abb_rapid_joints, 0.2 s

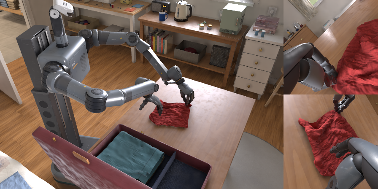R joints 79 44 -84 86 -103 58 -137, 540 1 75, -28 -6 -96, 89 35 -28, 96, tips 17 -13 122, 29 106 123, 6 107 125, -18 107 121. L joints 84 37 -133 56 56 17 64, 763 164 26, 17 -12 -98, -78 59 -21, 0, tips 15 -40 124, 24 -51 125, 6 -47 124, -13 -47 121. Torso joints 608. Base. Camera 727 -1081 1054, -17 77 -62, 98 20 -2
T_ROB_R: MoveAbsJ [78.7,43.8,-84.1,85.9,-103.4,58.0,-137.5], vmax, fine, tool0;
T_ROB_R: g_MoveTo 96.0;
T_ROB_R: Set_thumb [16.8,-12.5,121.6];
T_ROB_R: Set_index [29.1,106.5,123.3];
T_ROB_R: Set_middle [5.6,107.4,124.7];
T_ROB_R: Set_ring [-18.0,107.0,120.9];
T_ROB_L: MoveAbsJ [84.1,37.2,-132.9,56.3,55.9,16.5,63.8], vmax, fine, tool0;
T_ROB_L: g_MoveTo 0.0;
T_ROB_L: Set_thumb [14.9,-39.8,123.5];
T_ROB_L: Set_index [23.8,-50.7,125.0];
T_ROB_L: Set_middle [5.6,-46.6,124.3];
T_ROB_L: Set_ring [-12.6,-47.2,120.7];
Set_torso [607.8];
Set_base [0.0,0.0,0.0];

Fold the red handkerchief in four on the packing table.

T_ROB_R: MoveAbsJ [78.9,41.7,-84.1,84.0,-103.9,58.4,-134.6], vmax, fine, tool0;
T_ROB_R: Set_thumb [16.9,-11.8,122.0];
T_ROB_R: Set_index [29.0,105.7,123.6];
T_ROB_R: Set_middle [5.6,107.3,124.8];
T_ROB_R: Set_ring [-17.8,107.1,120.9];
T_ROB_L: MoveAbsJ [84.1,37.1,-133.0,56.2,55.9,16.6,63.9], vmax, fine, tool0;
T_ROB_L: Set_thumb [19.4,-59.1,115.5];
T_ROB_L: Set_index [22.8,-36.5,118.9];
T_ROB_L: Set_middle [5.6,-41.7,121.6];
T_ROB_L: Set_ring [-12.2,-47.2,120.7];
